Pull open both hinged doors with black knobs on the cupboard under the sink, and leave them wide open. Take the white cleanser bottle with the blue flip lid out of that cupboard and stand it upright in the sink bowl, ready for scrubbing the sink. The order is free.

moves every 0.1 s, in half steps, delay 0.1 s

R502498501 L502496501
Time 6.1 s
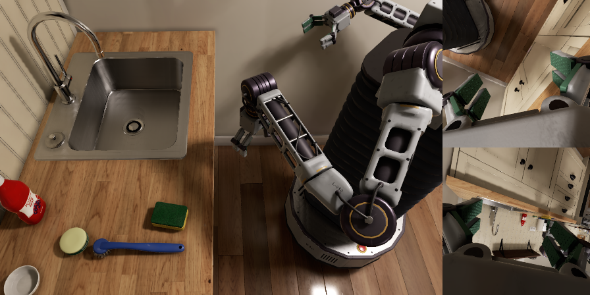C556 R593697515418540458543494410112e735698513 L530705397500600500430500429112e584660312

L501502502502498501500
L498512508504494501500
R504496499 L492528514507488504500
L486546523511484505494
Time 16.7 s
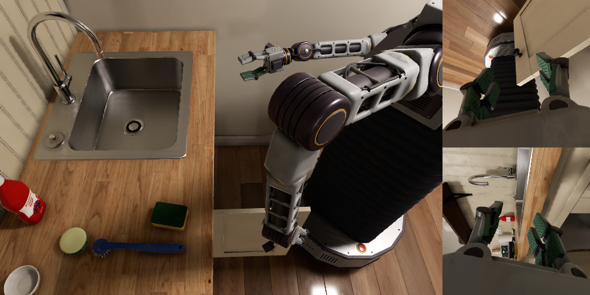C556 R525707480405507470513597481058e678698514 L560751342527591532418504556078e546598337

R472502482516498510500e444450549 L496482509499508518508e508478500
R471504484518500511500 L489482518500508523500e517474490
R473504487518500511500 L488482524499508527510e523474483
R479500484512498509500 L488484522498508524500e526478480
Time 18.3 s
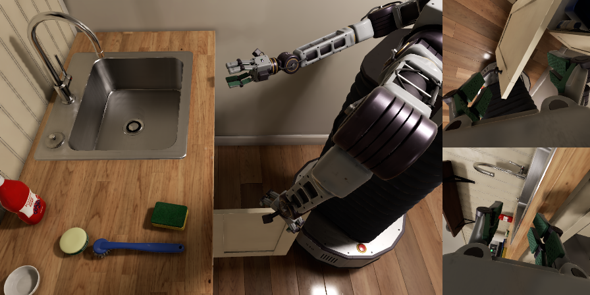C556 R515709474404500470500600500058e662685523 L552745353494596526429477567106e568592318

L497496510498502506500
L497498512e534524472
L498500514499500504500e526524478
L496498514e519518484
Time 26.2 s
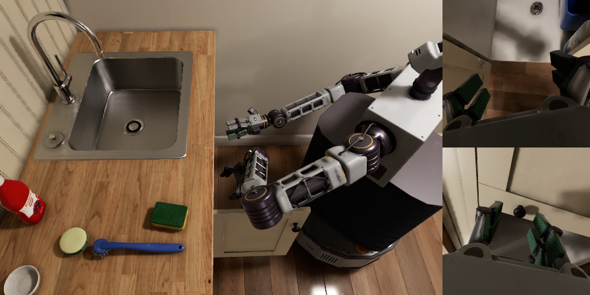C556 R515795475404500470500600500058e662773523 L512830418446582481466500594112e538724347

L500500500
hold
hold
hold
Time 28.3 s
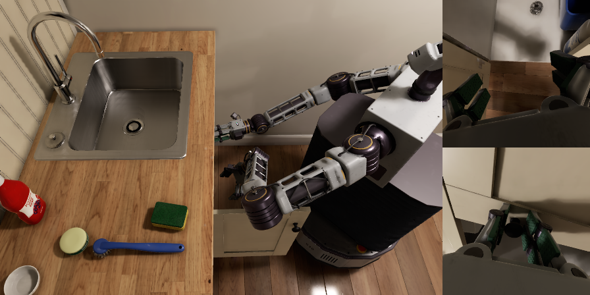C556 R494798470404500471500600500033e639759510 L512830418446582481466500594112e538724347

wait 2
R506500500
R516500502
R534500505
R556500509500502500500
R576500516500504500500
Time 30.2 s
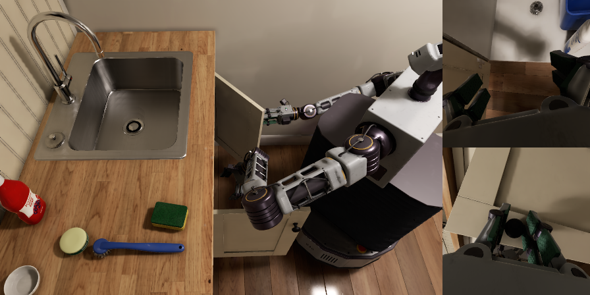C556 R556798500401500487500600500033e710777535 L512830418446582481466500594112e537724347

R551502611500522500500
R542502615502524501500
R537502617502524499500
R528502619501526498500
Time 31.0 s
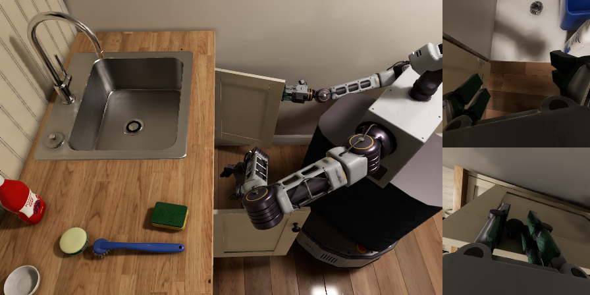C556 R575797540401500513500600500033e727767541 L512830418446582481466500594112e537724347

R499504543500510500500
R496504522
hold
R494502500501502498500
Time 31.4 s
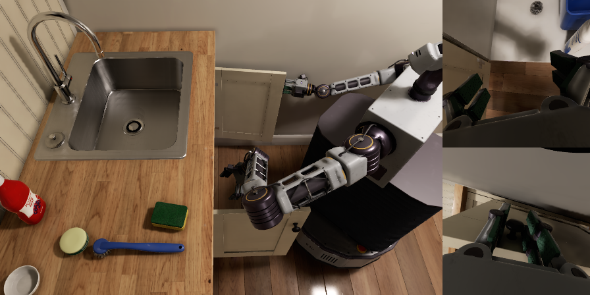C556 R577797550402500520500600500033e728766541 L512830418446582481466500594112e537724347

hold
hold
R500498500500500500500
hold
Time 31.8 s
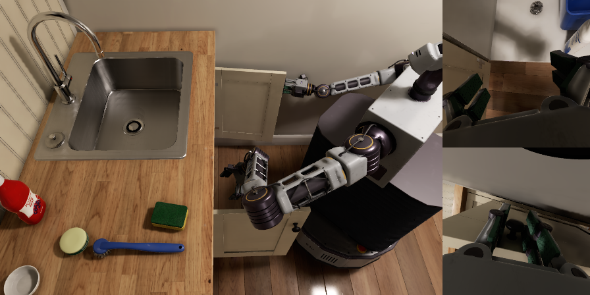C556 R577797551402500521500600500033e728767541 L512830418446582481466500594112e537724347

hold
R501498498
R502496501
hold
hold
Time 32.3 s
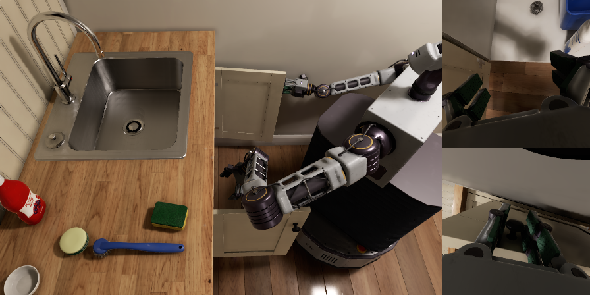C556 R577797551402500521500600500033e728766541 L512830418446582481466500594112e537724347

hold
hold
R502496499500500500525 L496502509499502502500
L490508522499504502500
L481518542500510500500
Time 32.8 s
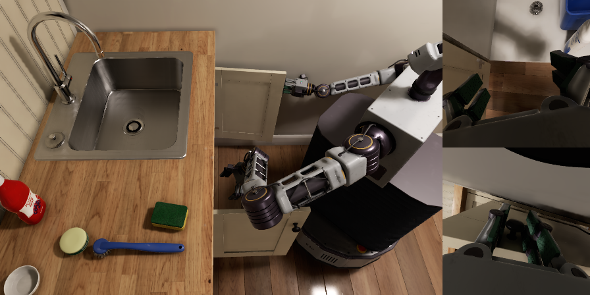C556 R577797551402500521500600500034e728766541 L511830419446582481467500594112e537725348

L472528561500514500500
R507502498 L463538577500518500500
R516504496 L458542588500520500500
R536502495 L457542592500520500500e484526585
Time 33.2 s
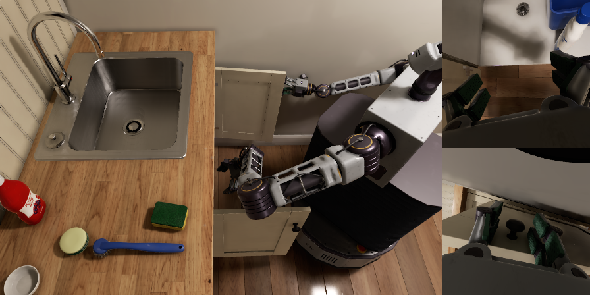C556 R577798550402500521500600500058e729766541 L504838433444582487478500597112e533731362

R557498494 L459542593500520500500
R575500491502502501500 L457542594499522502500
R582500487502504501500 L457542592502522501500
R579504484501506502500 L462536583502520501500
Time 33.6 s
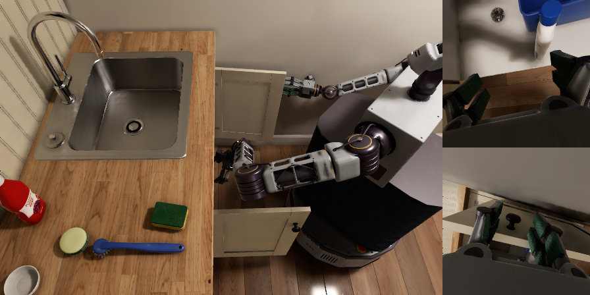C556 R588798549402500521500600500058e737762541 L496847451443582493490501600112e532736376

R571504483501508504500 L467532570502516501500
R552506485501508504500 L476522552502512501500
R532504490501506502500 L486512531502508501500
R514500493502504501500 L493504513
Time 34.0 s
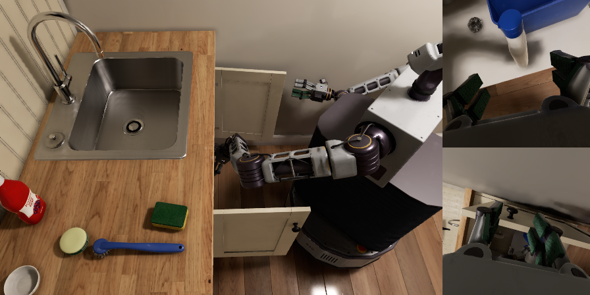C556 R603800546404498527499600501058e748755540 L488855467443582501502501600112e534742391

hold
hold
L502496501
hold
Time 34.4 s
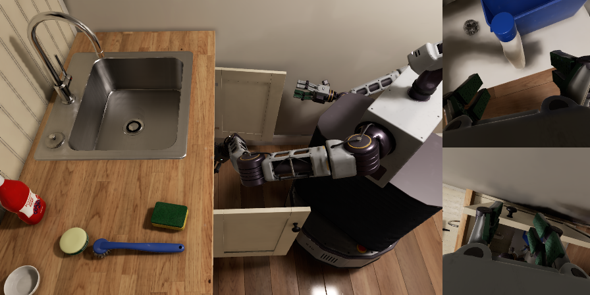C556 R604800545404498528499600501058e748755540 L488855468442582502503500600112e534743391

hold
hold
R498498499 L498496499
hold
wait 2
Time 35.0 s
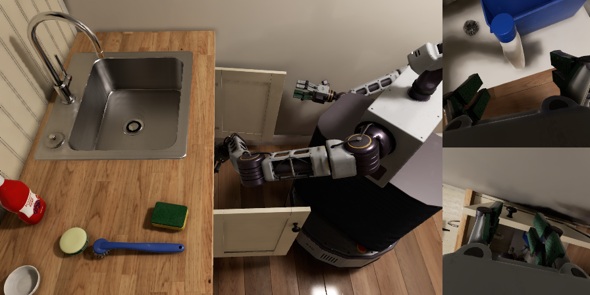C556 R604800545404498528499600501058e748756540 L487855468442582502503500600112e534743391

L487496501
L468496502
L441498503
L425504503
L425522501
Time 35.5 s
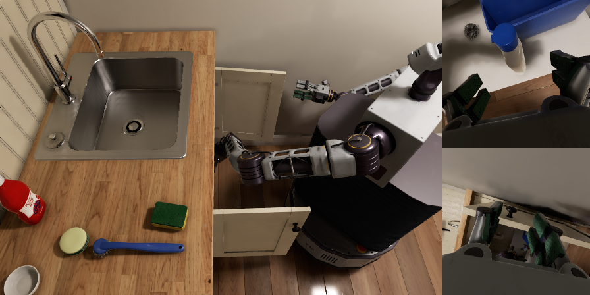C556 R604800545404498528499600501058e748756540 L481855468442582502503500600112e534743393

L437538502
L452544502
L465540501
L477528500
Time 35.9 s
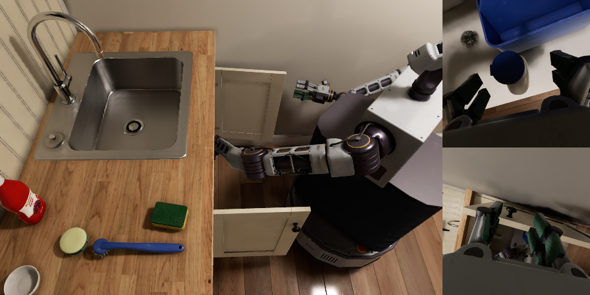C556 R604800545404498528499600501058e748756540 L466864469443582502503500600112e540752405

L488516499
hold
hold
L500496500
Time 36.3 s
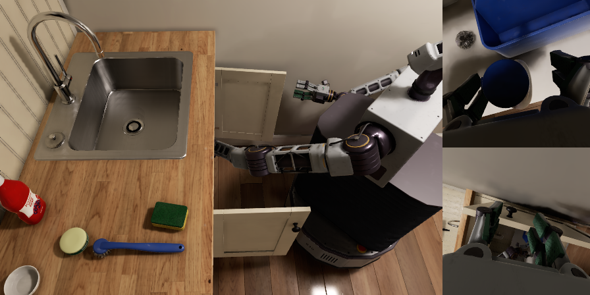C556 R604800545404498528499600501058e748756540 L463868469443582502503500600112e542754407

R501498498 L500496500499500502460
L502496499500500500460
L502496499500500500460
L501496498500500500460
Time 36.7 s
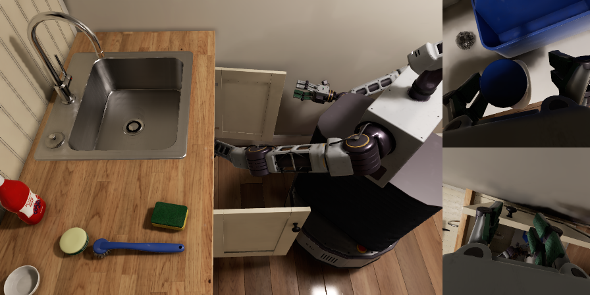C556 R604800545404498528499600501058e748756540 L463868469442582502503500600103e542754407

L502496501500500500460
L501496498500500500475
hold
hold
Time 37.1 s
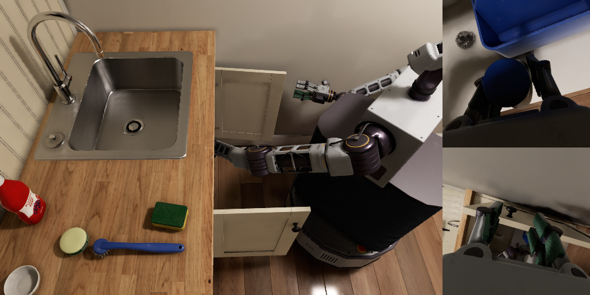C556 R604800545404498528499600501058e748756540 L463868469443582502503500600047e542754407

hold
L501492498
L502486499500500500490e495490503
L511474499
L524462502
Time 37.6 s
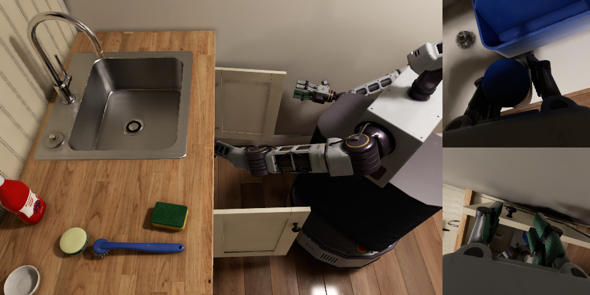C556 R604800545404498528499600501058e748756540 L463867469443582502503500600047e541752406

L548458500e475476454
L565450503500500500500e477478446
L581446507
L587442508
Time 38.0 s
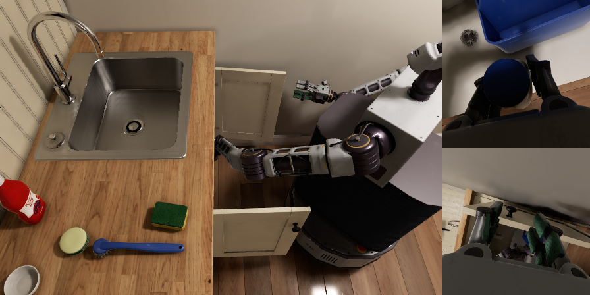C556 R604800545404498528499600501058e748756540 L472860469442582502503501600047e537748398

L588442511
L586438512
L583434514
L581428515
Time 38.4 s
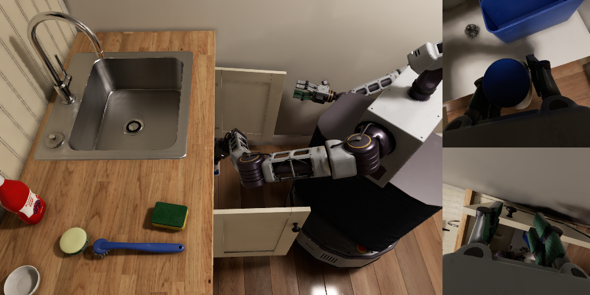C556 R604800545404498528499600501058e748756540 L490849471442582502504500600047e533742389

L576424518
L569422520e491476502
L558424522e492476506
L549432519e494480507
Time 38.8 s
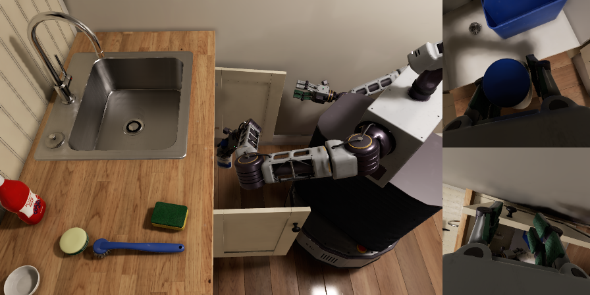C556 R604800545404498528499600501058e748756540 L506834474442582502504501600047e531737386

L533448515e496486507
L520462511
L509478504
hold
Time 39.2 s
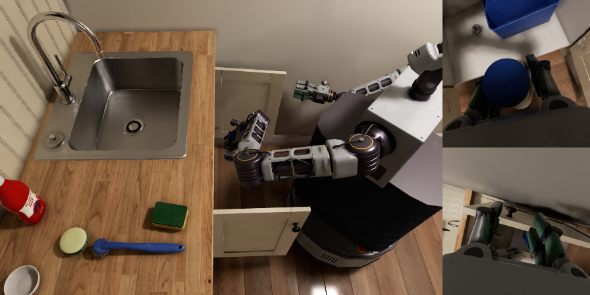C556 R604800545404498528499600501058e748756540 L514824477442582502504501600047e530733387

hold
hold
L501486511
L499474520501502498500
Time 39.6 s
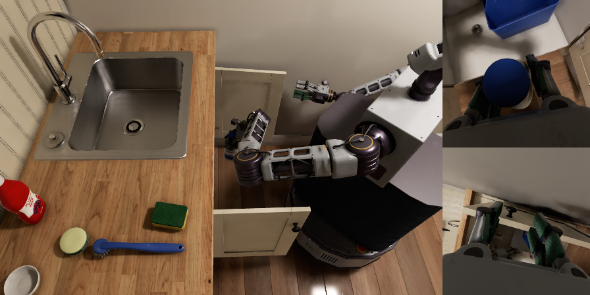C556 R604800545404498528499600501058e748756540 L514823477442582502504501600047e530733387

L496456538501504496500
L495442550502506494500
L498424562503508495500
L498410562503510497500
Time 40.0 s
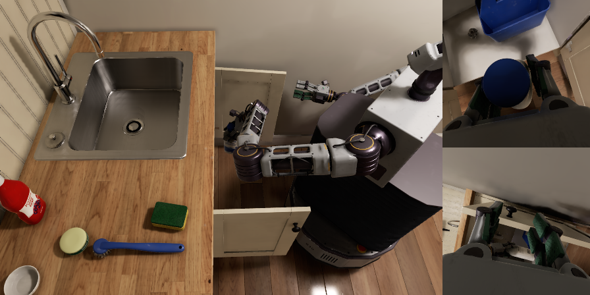C556 R604800545404498528499600501058e748756540 L513815486445584504507500600047e530731391

L503400559501512496500
L507398552501514498500e496462524
L510394542500514500500e495456517
L514390535499516502500e496460514
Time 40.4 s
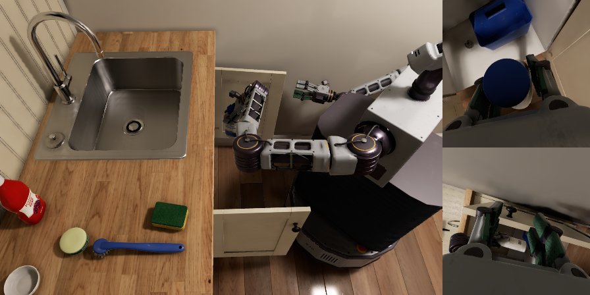C556 R604800545404498528499600501058e748756540 L514795498448585509516500599047e529724396

L518388527499516504500e497458512
L519388522499516504500e498460508
L518386517499516504500e498458506
L517384513498516506500e498456501
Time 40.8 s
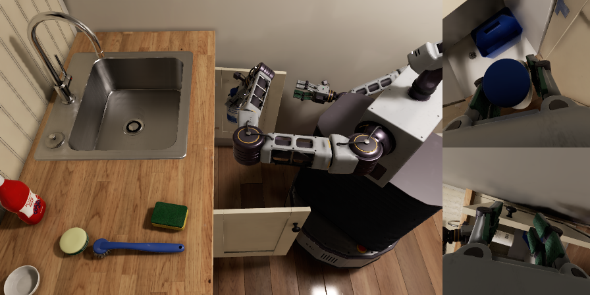C556 R604800545404498528499600501058e748756540 L517772504448584514528501596047e528715397

L519388507498516506500e500458500
L519384505498516506500e501458498
L518384503500516506500e502456499
L515384500500514506500
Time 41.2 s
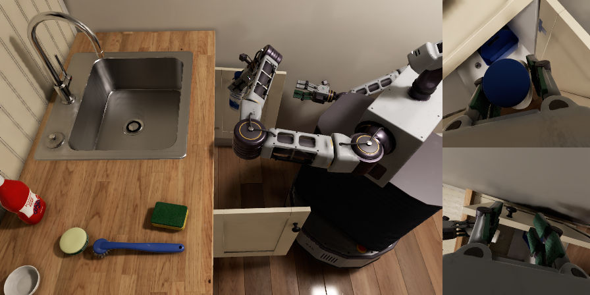C556 R604800545404498528499600501058e748756540 L522746506446582520541504591047e528703396

L514386495499514504500
L512384495499514504500
L508384492501512504500
L504382491503512505500
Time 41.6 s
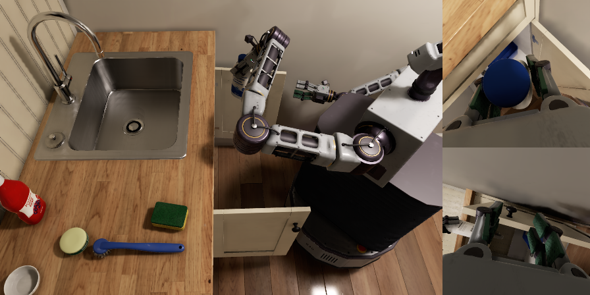C556 R604800545404498528499600501058e748756540 L524726505446580525549506587047e529697395

L499384489501510502500e507458489
L493384488501510502500
L486386484501508502500
L478390482504506501500
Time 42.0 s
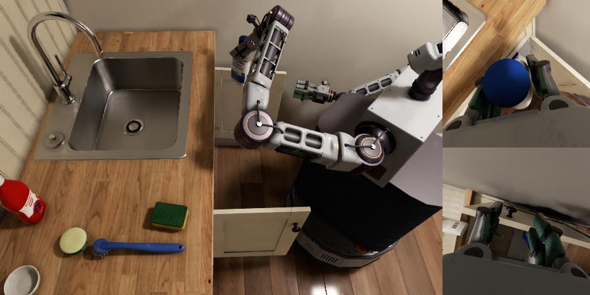C556 R604800545404498528499600501058e748756540 L523700502447579530556506582047e531687393

L466392479504504501500
L457398476504502499500
L445408473504500499500e508474492
L433418470505498497500e508474494
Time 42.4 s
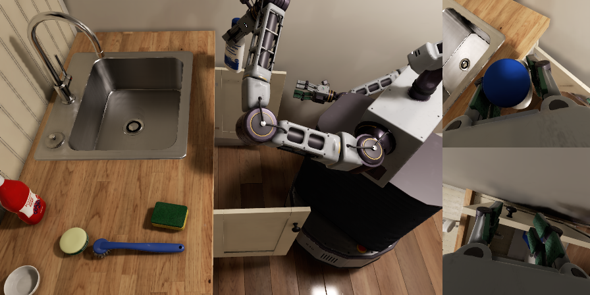C556 R604800545404498528499600501058e748756540 L515681499448579533558504581047e532683392

L422432467505496497500e506482493
L414444465503492497500e505488497
L408460463503490497500e502494501
L404468462502490499500e501494502
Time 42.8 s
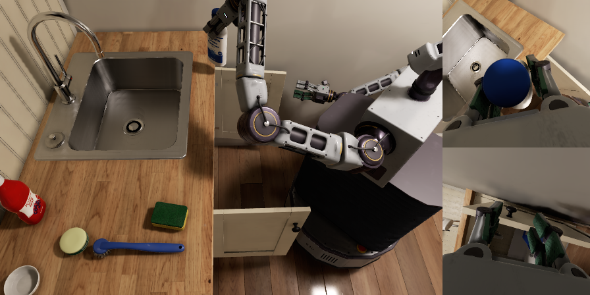C556 R604800545404498528499600501058e748756540 L497669492450580533555500584047e533679390

L401480459502488499500e501498502
L401490459501488498500e502498509
L401498461501488498500e501500513
L403504462500488500500e500502516
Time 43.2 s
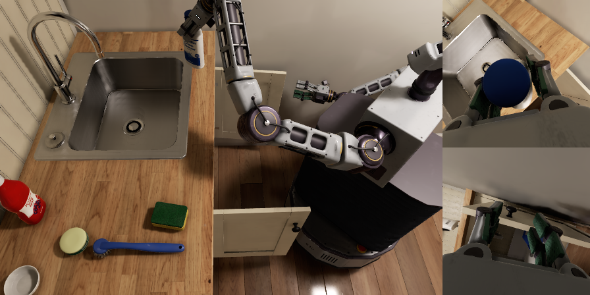C556 R604800545404498528499600501058e748756540 L476667484449581529548498588047e533678390

L401510459500486500500e501500519
L404514458498486499500e504498526
L404516458498488501500e503498534
L409520461498488501500e506498539
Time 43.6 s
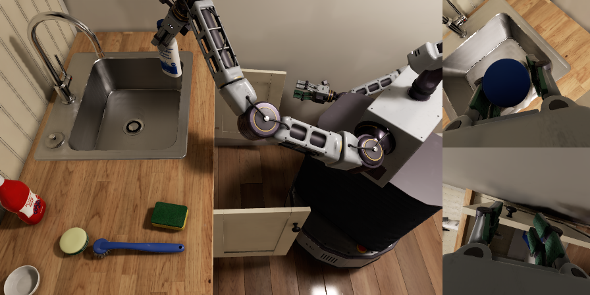C556 R604800545404498528499600501058e748756540 L451671475447582524539498592047e534678394

L420530465498488501500e505504536
L435540471498490501500e501510529
L456558480498494501500e492526508
L474572489e485538488
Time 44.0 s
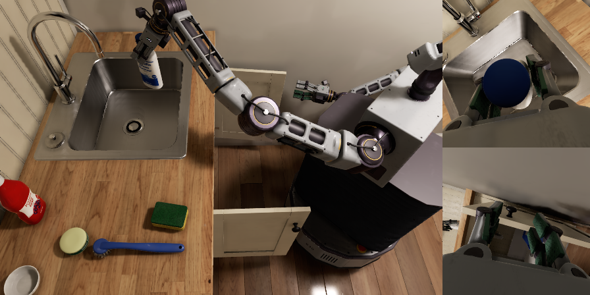C556 R604800545404498528499600501058e748756540 L435681469446582519532500595047e533681398

L491584496499498502500e481546470
L501590498e483548464
L506592500e486548465
L506588500e488542476
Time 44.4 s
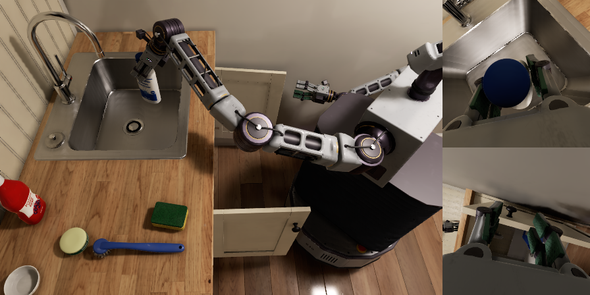C556 R604800545404498528499600501058e748756540 L434701468444581518531500595047e529691389

L506580500e492538481
L506568500e493530488
L507554498e497524489
R502496501499500502500 L507538498e497516495
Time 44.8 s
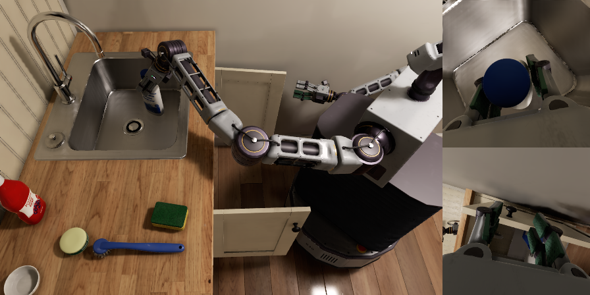C556 R604800545404498528499600502058e748756540 L434718468445581518531500595047e528698383

L504522499
L504512499
L504500499
hold
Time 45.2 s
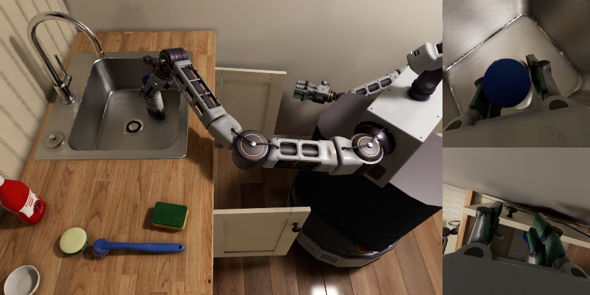C556 R604800545404498528498600501058e748756540 L434723468445582518531500595047e528700382

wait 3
L504490499
L506488500
hold
hold
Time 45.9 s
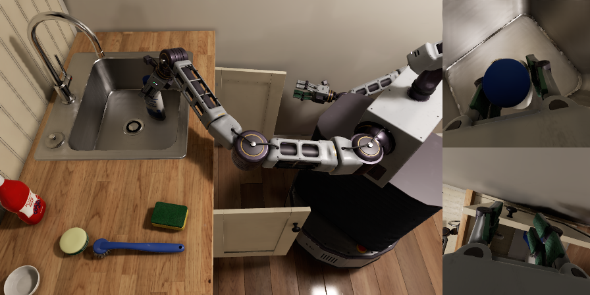C556 R604800545404498528498600501058e748756540 L434722468445582518531500595047e528700382

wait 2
L504496499
L504502499
L504504499
L504504499
